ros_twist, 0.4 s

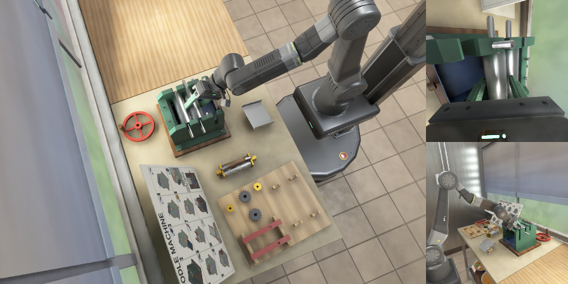R 647 -119 143, 69 -1 -72, 72 0 69, 53. Base. Camera 729 362 1144, -9 -30 -95, -93 37 -3

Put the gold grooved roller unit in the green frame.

twist: {linear: {x: -0.014, y: 0.001, z: 0.015}, angular: {x: 0.00, y: 0.00, z: 0.00}}
gripper: {position: 0.050}
cmd_vel: {linear: {x: 0.000, y: 0.000}, angular: {z: 0.000}}
